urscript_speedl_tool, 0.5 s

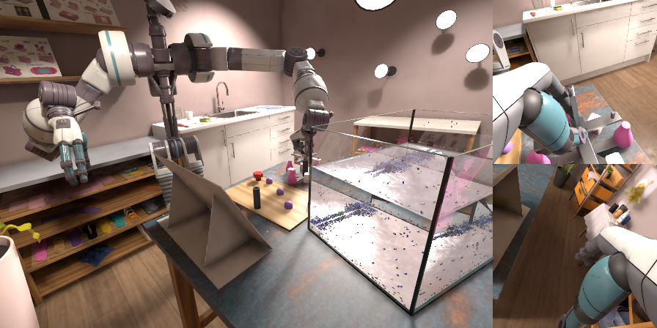R -525 218 642, 0 100 0, 47 0 -88, 119, tips 21 -14 152, 30 130 154, 6 130 155. L 261 338 1040, 27 91 32, 63 8 -77, 8, tips 25 -37 153, 25 -75 155, 9 -56 79. Camera 470, -2 34 94, 100 7 0

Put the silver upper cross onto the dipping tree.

speedl(in_tool([0.000, 0.000, 0.000, 0.00, 0.00, 0.00]), a=5) # right
rq_move(0) # right
set_thumb([0.000, 0.000, 0.000]) # right
set_index([0.000, 0.000, 0.000]) # right
set_middle([0.000, 0.000, 0.000]) # right
speedl(in_tool([-0.009, 0.000, 0.022, 0.00, 0.00, 0.00]), a=5) # left
rq_move(231) # left
set_thumb([-0.002, 0.034, 0.009]) # left
set_index([-0.002, -0.035, 0.010]) # left
set_middle([0.000, 0.000, 0.000]) # left
